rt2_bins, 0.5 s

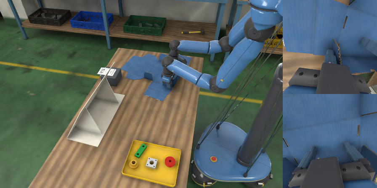R 562 -37 16, 7 0 -100, 6 -100 0, 94. L 498 128 28, 1 -19 -98, 6 -98 19, 0. Base. Camera 30 1171 1027, 40 -61 -69, -85 -52 -4

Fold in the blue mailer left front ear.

0 128 128 128 128 128 128 0 128 128 128 128 128 128 254 128 128 128
